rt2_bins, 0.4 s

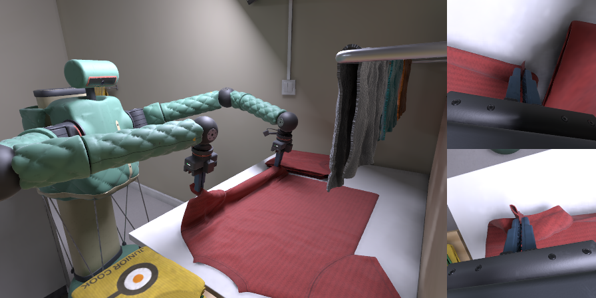R 689 -160 917, -19 6 -98, 28 96 0, 4. L 874 271 870, -21 6 -98, 28 96 0, 6. Base. Camera 1086 -845 1285, -38 88 -29, 92 39 -4

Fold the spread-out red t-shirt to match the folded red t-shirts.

0 169 116 130 134 149 128 255 146 124 128 133 146 128 238 128 128 128
